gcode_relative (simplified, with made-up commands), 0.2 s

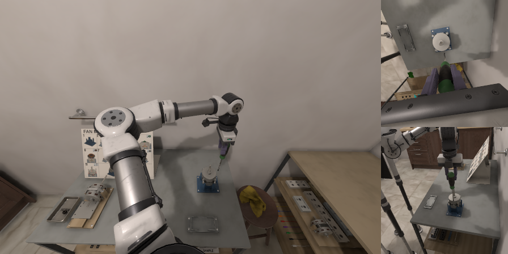R 625 -256 286, 0 0 -100, 98 -19 0, 29. Base. Camera 256 -20 707, 79 -19 -58, -23 -97 0

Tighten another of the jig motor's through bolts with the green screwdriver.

G91 G1 X-12.0 Y4.0 Z-0.7 A0.2 B-0.1 C25.0 S19.4
